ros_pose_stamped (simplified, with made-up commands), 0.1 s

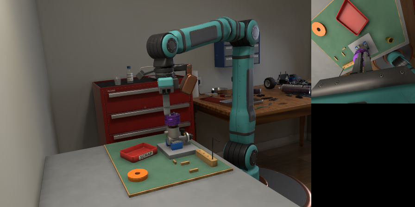R 512 225 157, 0 0 -100, -27 -96 0, 5. Camera 803 1072 372, -28 -94 -20, -95 30 -8
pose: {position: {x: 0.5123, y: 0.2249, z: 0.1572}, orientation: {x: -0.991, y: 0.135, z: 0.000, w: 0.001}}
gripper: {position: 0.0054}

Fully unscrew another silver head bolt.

pose: {position: {x: 0.5126, y: 0.2256, z: 0.1570}, orientation: {x: -0.994, y: -0.114, z: 0.001, w: 0.001}}
gripper: {position: 0.0004}
